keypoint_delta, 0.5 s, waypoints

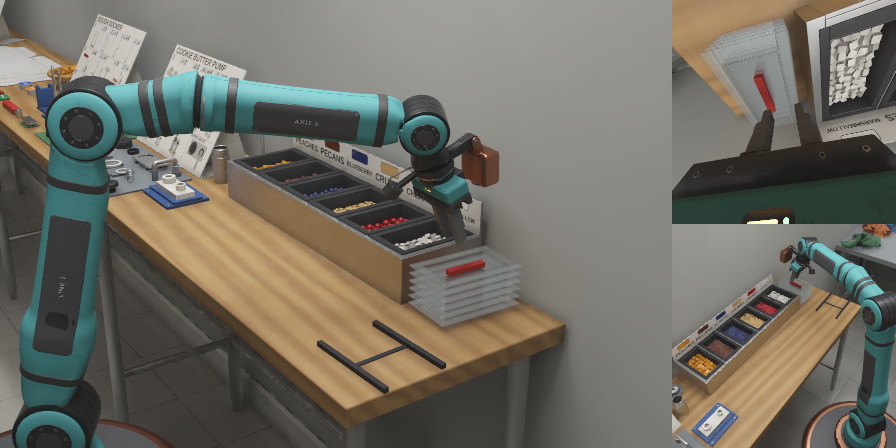R 207 635 1502, 29 94 18, -51 -1 86, 30. Camera 782, 0 38 92, 100 1 0

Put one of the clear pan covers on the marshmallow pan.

R519523480500500498501500498
